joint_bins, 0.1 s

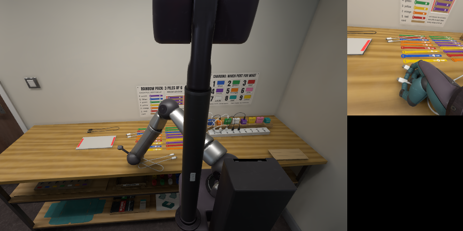R joints -43 69 27 90 65 -52 -1, 424 489 -1, 17 47 -87, 94 -35 0, 1, tips 18 35 105, 19 59 108, 7 43 72, -10 41 64, -22 39 58. Torso joints 719. Base. Camera -352 205 823, 85 0 -52, -1 -100 0

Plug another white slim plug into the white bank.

128 128 128 128 128 128 128 0 128 128 128 128 127 128 128 128 126 128 128 127 128 128 128 128 128 128 128
